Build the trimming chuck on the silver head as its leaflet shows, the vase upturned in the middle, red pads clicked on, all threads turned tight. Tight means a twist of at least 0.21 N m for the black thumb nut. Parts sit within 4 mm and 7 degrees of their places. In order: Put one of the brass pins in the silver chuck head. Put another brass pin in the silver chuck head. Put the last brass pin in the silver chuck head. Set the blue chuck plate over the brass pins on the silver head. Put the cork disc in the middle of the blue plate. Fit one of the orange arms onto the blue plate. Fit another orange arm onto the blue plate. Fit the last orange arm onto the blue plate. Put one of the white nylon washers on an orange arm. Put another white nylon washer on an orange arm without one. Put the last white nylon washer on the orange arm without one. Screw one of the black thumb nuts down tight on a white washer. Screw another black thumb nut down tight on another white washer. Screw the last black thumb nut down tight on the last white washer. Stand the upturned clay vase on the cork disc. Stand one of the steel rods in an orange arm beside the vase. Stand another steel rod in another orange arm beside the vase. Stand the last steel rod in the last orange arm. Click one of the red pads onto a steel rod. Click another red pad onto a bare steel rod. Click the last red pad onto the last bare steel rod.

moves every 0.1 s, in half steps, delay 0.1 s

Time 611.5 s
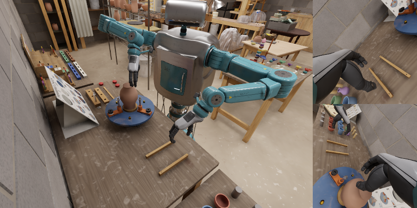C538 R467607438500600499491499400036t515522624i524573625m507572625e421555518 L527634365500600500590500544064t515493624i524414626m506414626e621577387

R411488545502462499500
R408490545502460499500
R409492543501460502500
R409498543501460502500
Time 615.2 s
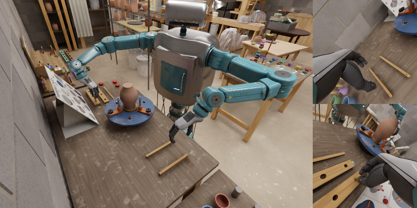C538 R395659474500600500583500445006t516535624i524555626m507558625e417591535 L527634365500600500590500544064t515493624i524414626m506414626e621578387

Rt500504500m500495500
Rt500501500i499498499m499500500
Rt500505498i499497498m499499499
Rt501509497i499496498m499497498
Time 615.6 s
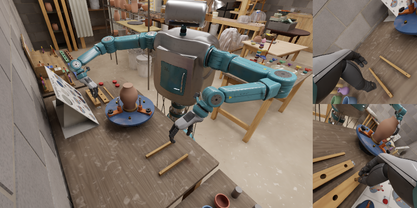C538 R395659474500600500583500445002t515537625i524551625m506556625e417591535 L527634365500600500590500544064t515493624i524414626m506414626e621578387

Rt501506497i499498499m500497498
Rt500505498m500496498
hold
Rt500505499i500498500
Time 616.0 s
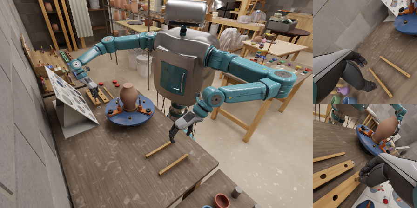C538 R395659474500600500583500445000t515538624i523551625m506556625e417591535 L527634365500600500590500544064t515493624i524414626m506414626e621578387

hold
hold
hold
R500492500
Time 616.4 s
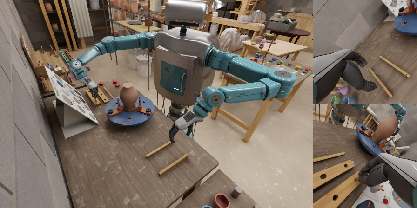C538 R395659474500600500583500445000t515538624i524550625m506556625e417591535 L527634365500600500590500544064t515493624i524414626m506414626e621578387

R500482500t500507498
R503462500i499498499e497476510
R507444499500498500500
R521432494500492500500m500496498
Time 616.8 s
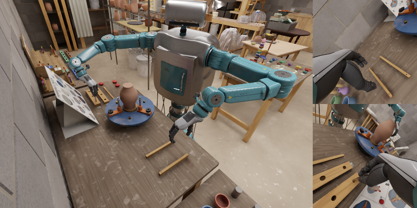C538 R396652474500600500584500445000t515538624i524550625m506556625e416587537 L527634365500600500590500544064t515493624i524414626m506414626e621578387

R538430490500484500500
R562440485500474500500t500508497i499497499m500495498
R582454481500468500500
R594464477502464499500e499482493
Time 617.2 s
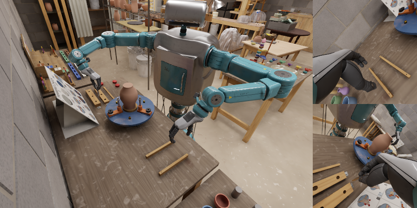C538 R408639471499600500592501460000t515538624i524550625m506556625e416583539 L527634365500600500590500544064t515493624i524414626m506414626e621578387

R598468476502462499500e498482481
R600470475500460497500e499486476
R600470475499460498500
R600470478499460498500
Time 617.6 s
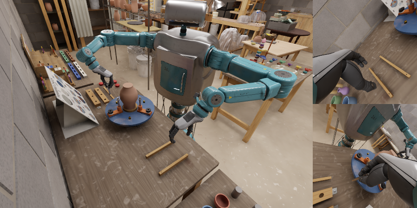C538 R429633466499600500599501488000t515538624i523550625m506556625e416580534 L527634365500600500590500544064t515493624i524414626m506414626e621578387

R600470478502460499500
R598472476502460499500
R594474477499464498500e506484439
R579484481499470498500
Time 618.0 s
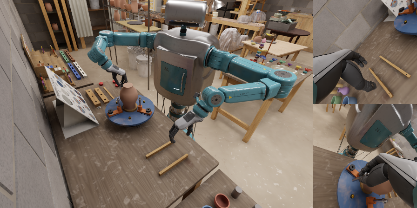C538 R450627461499600500599501516000t515538624i523550625m506556625e417577522 L527634365500600500590500544064t515493624i524414626m506414626e621577387

R560494486502476499500
R537502492502484499500
R518504496
R506504498499498498500
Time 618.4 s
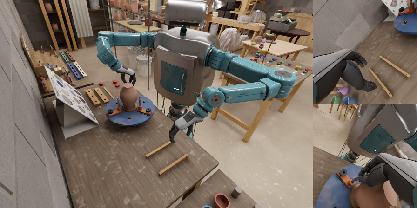C538 R458627459499600501596500528000t515538624i523550625m506556625e418577515 L527635365500600500590500544064t515493624i524414626m506414626e621577387

hold
hold
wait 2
R502502499
R502506496
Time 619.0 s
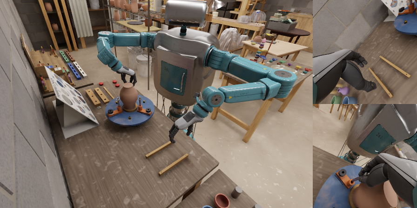C538 R459627458500600500596500528000t515538624i523550625m506556625e418577515 L527634365500600500590500544064t515493624i524414626m506414626e621577387

R501508494
R501508494
R502510496
R503510498
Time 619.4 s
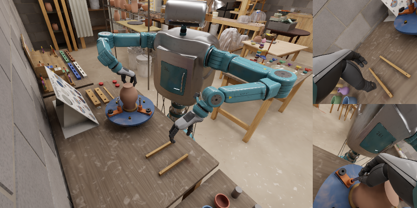C538 R459629457500600500596500528000t515538624i523550625m506556625e418578514 L527634365500600500590500544064t515493624i524414626m506414626e621577387

R502510499
R500510500i500498499m499494497
R498512501
R500512503
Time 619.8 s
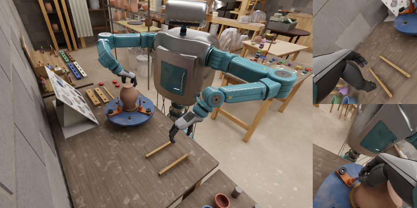C538 R459631457500600500596500528000t515539624i524550625m506556625e418580514 L527634365500600500590500544064t515493624i524414626m506414626e621577387

R500510503
R500510503
R500510503
R500510503
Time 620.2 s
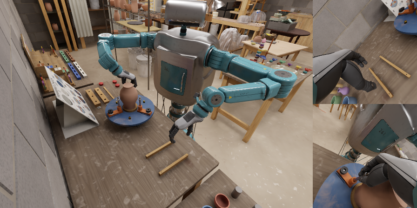C538 R459634458500600500596500528000t515539624i524550625m506556625e418581515 L527634365500600500590500544064t515493624i524414626m506414626e621577387

R498510501
R500512500
R500512500
R500510500e500496500
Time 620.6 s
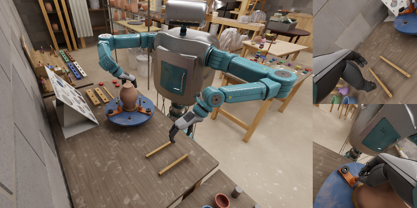C538 R459636458500600500596500528000t515539624i524550625m505556625e418582515 L527634365500600500590500544064t515493624i524414626m506414626e621577387

R500508500
hold
hold
R500502500
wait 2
Rt500504499i500499500m500497499
Rt500499500i500500501m500499500
Ri500501500m500501500
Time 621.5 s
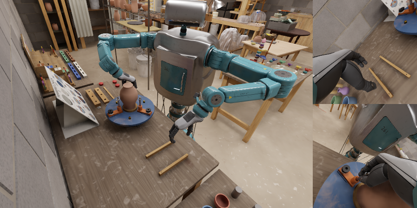C538 R459637458500600500596500528000t515538624i524550625m505556625e418581515 L527634365500600500590500544064t515493624i524414626m506414626e621577387

Rt500499500i500502500m500502500
Rt500499500i500503500m500503500
Rt500497500i500504500m500503500
Rt500491500i500515501m500509500
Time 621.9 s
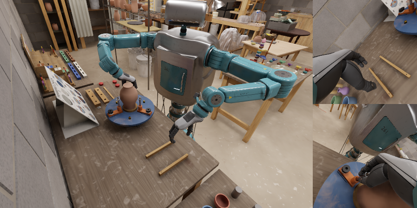C538 R459637458500600500596500528004t515536624i524552625m505558625e418582515 L527634365500600500590500544064t515493624i524414626m506414626e621577387

Rt500492500i500512500m500507500
Rt500495501m501504501
hold
hold
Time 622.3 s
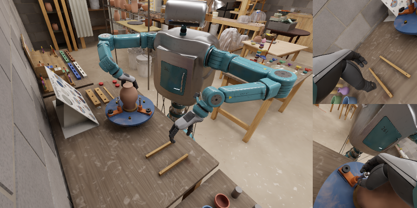C538 R459637458500600500596500528022t515528625i524565625m506565626e418582515 L527634365500600500590500544064t515493624i524414626m506414626e621577387

hold
R500494500t500499500i500502500m500502500
R500486500t500493500i500507500m500507500
R500474500t500488500i500513500m500513500
R500464503t500484500i500516500m500516500
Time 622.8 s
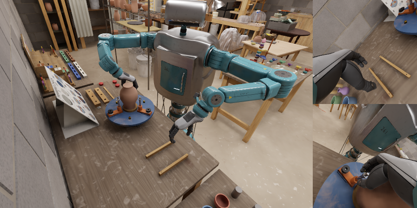C538 R459635458500600500596500528030t515525625i524569625m506569626e418580515 L527634365500600500590500544064t515493624i524414626m506414626e621577387

R496458508t500486500i500514500m500514500
R491458517500502500500
R482472535500504500500
R472490552500506500500
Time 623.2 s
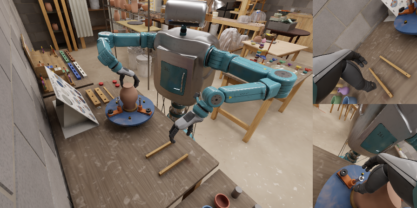C538 R458627461500600500596500527061t515509625i524585625m507585626e417577520 L527634365500600500590500544064t515493624i524414626m506414626e621577387

R463512572500508500500e493500585
R456526586500510500500
R454534590502510499500
R455536591503510500500
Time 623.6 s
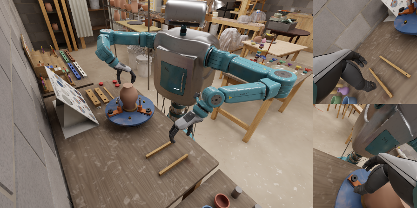C538 R449630476500600499598500521062t515508625i524585625m507586626e417579540 L527634365500600500590500544064t515493624i524414626m506414626e621577387

R454536590501510502500
R454536590500510500500
R452536591500510500500
R452536591503510500500
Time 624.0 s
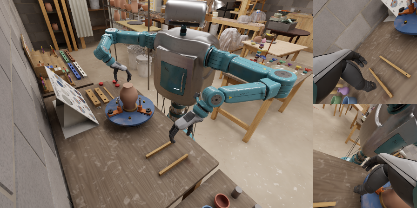C538 R440638496500600499599500514062t515508625i524585625m507586626e422582560 L527634365500600500590500544064t515493624i524414626m506414626e621577387

R454536590503510500500
R454534590501510502500
R454534590500508500500
R454536590500508500500
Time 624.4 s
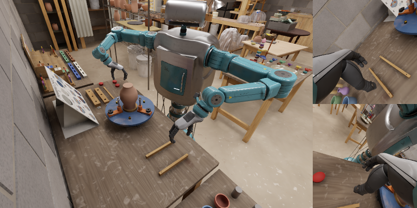C538 R430645515500600500600500506062t515508625i524585625m507586626e430582575 L527634365500600500590500544064t515493624i524414626m506414626e621577387

R452536591501510502500
R452536591501510502500
R455536589501510502500
R457536585501510502500e519504521 Le498500501
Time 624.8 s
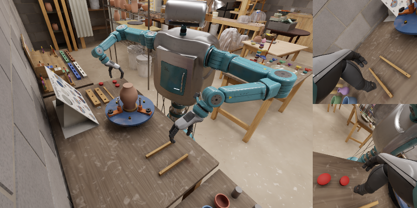C538 R420653534500600500600500500062t515508625i524585625m507586626e436581582 L527634365500600500590500544064t515493624i524414626m506414626e621577387

R464534571501508502500
R472530552500506500500
R483522531
R493514513
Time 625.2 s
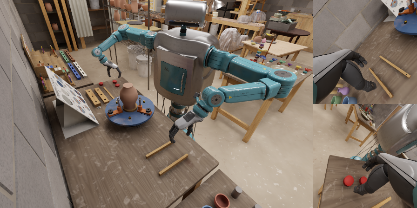C538 R413660548500600499600500494062t515508625i524585625m507586626e437582584 L527634365500600500590500544064t515493624i524414626m506414626e621577387

R498508504501500502500
R498506501
hold
hold
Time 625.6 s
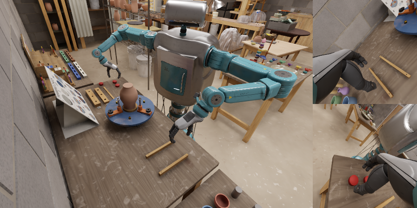C538 R412661549500600500600500494062t515508625i524585625m507586626e437582583 L527634365500600500590500544064t515493624i524414626m506414626e621577387

R500500500
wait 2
R500508503t500503500i500495500m500495500
R499516506
R499526506i500495500m500495500
R498536504t500503500i500495500m500494500
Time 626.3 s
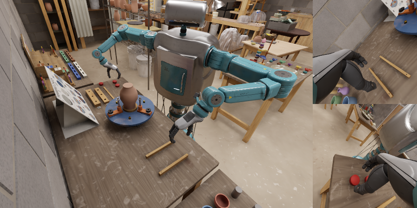C538 R412664550500600500600500494056t515510625i524581625m507581626e436582583 L527634365500600500590500544064t515493624i524414626m506414626e621577387

R500540503i500495500m500494500
R500536503t500503500i500495500m500494500
R500526500t500503500i500495500m500494500
R500518500t500504500i500495500m500494500
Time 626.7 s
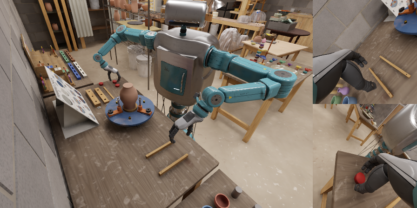C538 R412671550500600500600500494046t515513625i524575625m506574626e434583580 L527634365500600500590500544064t515493624i524414626m506414626e621577387

Rt500505500i500494500m500494500
Rt500505500i500495500m500494500
Rt500506500i500494500m500494500
Rt500506500i500494500m500494500
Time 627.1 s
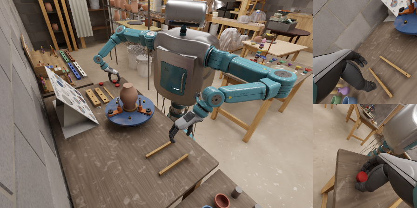C538 R412673550500600500600500494034t515519625i524569626m506567626e433584579 L527634365500600500590500544064t515493624i524414626m506414626e621577387

Rt500501499i500494500m500499499
Rt500501499i499494500
Rt500511498i499497499m500494498
Rt502525494i498492497m499488496
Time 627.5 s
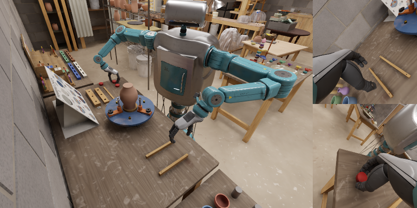C538 R412673550500600500600500494031t515518625i524563626m506566625e433583579 L527634365500600500590500544064t515493624i524414626m506414626e621577387

Rt503529492i498490496m499487495
R500490497500502500500i498489496m499487495
R501476492t502527493i498488496m500486495
R500460477500506500500m500486494
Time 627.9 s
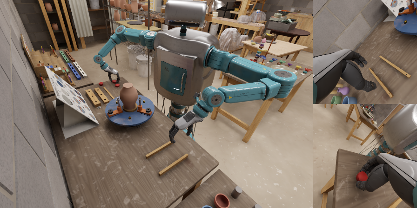C538 R412672550500600500600500493027t516522624i524564625m506565626e434583580 L527634365500600500590500544064t515493624i524414626m506414626e621577387

R501448459502510499500t501528492i498487496
R500438439502514499500m499485494
R499432422500518500500t501529491
R499432412500520500500t502531490i498486495m499484493
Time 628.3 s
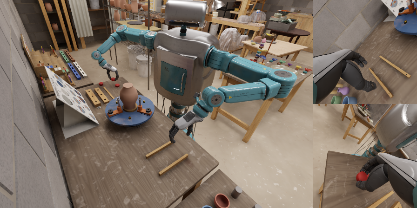C538 R412660540500600501599500485027t516522624i524564625m506565626e434582580 L527634365500600500590500544064t515493624i524414626m506414626e621577387

R500434409500520500500t502534488i498484494m500483492
R501434408499522498500m500482492
R502434409499522498500t502534488
R500434409499522498500
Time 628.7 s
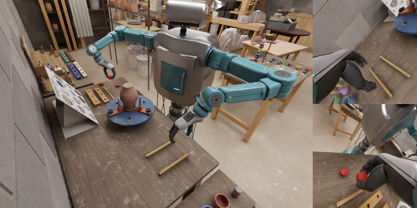C538 R412646520500600501595500470027t515522624i524564625m506565626e430582575 L527634365500600500590500544064t515493624i524414626m506414626e621577387

R500436409500522500500
R500434409500522500500e472488458
R501434408498520501500e474484454
R504438408497520500500e476484453
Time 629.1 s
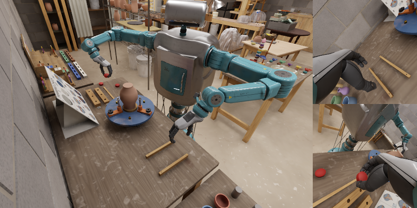C538 R412631501500600501590500455027t515522624i524563625m506565626e425580566 L527634365500600500590500544064t515493624i524414626m506414626e621577387

R511446407499522498500e479486453
R521458407500524500500
R535470406500524500500
R548484406498526501500
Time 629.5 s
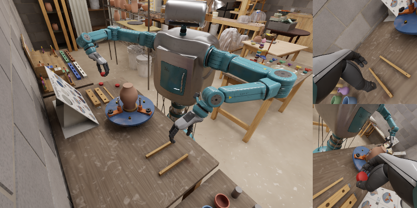C538 R415621481500600501581501442027t515522624i524563625m506565626e420577556 L527634365500600500590500544064t515493624i524414626m506414626e621577387

R555492406498526501500
R557496404497526500500e488488449
R559496403499526498500e489484440
R560498405500526500500e491484436
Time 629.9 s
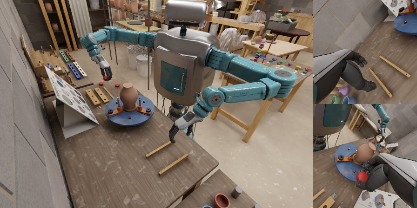C538 R427619461500600501569500427027t515522624i524563625m506565626e417574544 L527634365500600500590500544064t515493624i524414626m506414626e621577387

R560498405498526501500e493488429
R558498406497526500500e497484428
R556500410497526500500
R547506425498522501500
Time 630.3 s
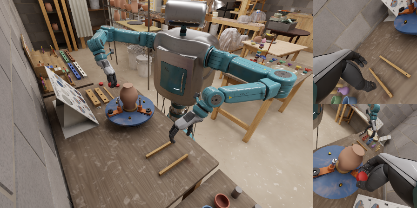C538 R439618441501600501554500416027t515522624i524563625m506565626e417571528 L527634365500600500590500544064t515493624i524414626m506414626e621577387

R535510444498516501500
R520510467
R507510487498504501500
R503508495
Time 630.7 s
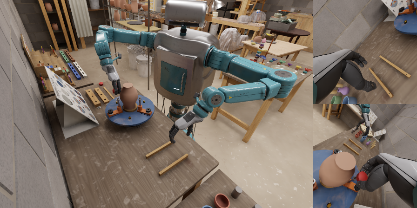C538 R446620431500600501545501411027t515522624i524563625m506565626e417570521 L527635365500600500590500544064t515493624i524414626m506414626e621577387

hold
R502502499
hold
hold
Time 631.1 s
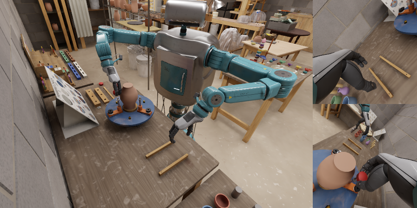C538 R446621430500600500545500411027t515522624i524563625m506565626e417570520 L527634365500600500590500544064t515493624i524414626m506414626e621577387

hold
R502502499
R502506499
R502508499
R503510498
R503510498
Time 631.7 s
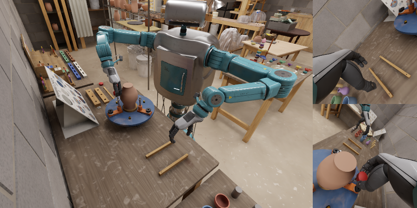C538 R447622430500600500545500411027t515522624i524563625m506565626e417571520 L527634365500600500590500544064t515493624i524414626m506414626e621577387

R503510498
R503510498
R502512499
R500512500
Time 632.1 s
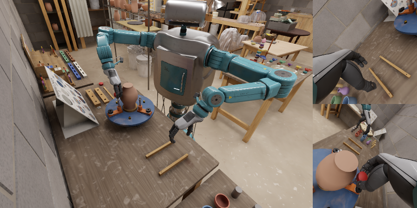C538 R447625429500600500545500410027t515522624i524563625m506565626e417572519 L527634365500600500590500544064t515493624i524414626m506414626e621577387

R500512500
R500510500e500498500
R500510500e500498500
R500510500
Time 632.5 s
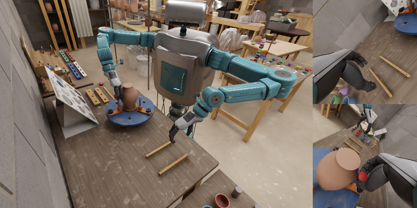C538 R447627429500600500545500411027t515522624i524563625m506565626e417572519 L527634365500600500590500544064t515493624i524414626m506414626e621577387

R501512502
R500512500
R500510500
R500510500
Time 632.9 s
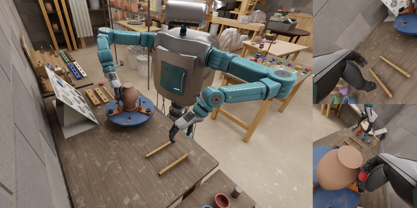C538 R447629429500600500545500411027t515522624i524563625m506565626e417573519 L527634365500600500590500544064t515493624i524414626m506414626e621577387

R501512502
R498516501
R498518501502500499500
R498522501
